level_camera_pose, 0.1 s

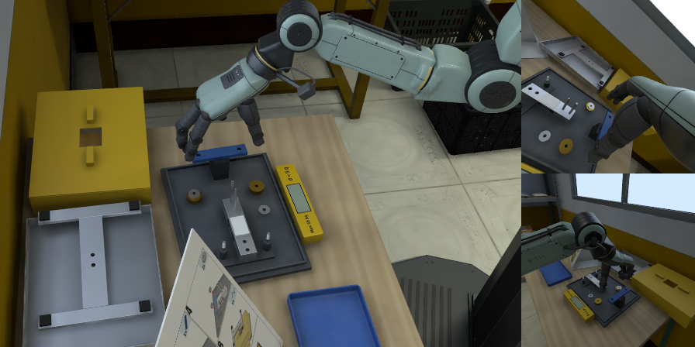R -4 830 822, 0 100 0, -96 0 -28, 113, tips 19 -10 148, 31 122 150, 8 122 150, -13 48 79. Base. Camera 951, 6 74 67, 100 -8 0
R499707456500600500404500472113t500500500i500500500m500500500r500500500 B500500500

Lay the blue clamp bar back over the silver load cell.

R497709461500600500404500472115t500497499i500504499m500503500
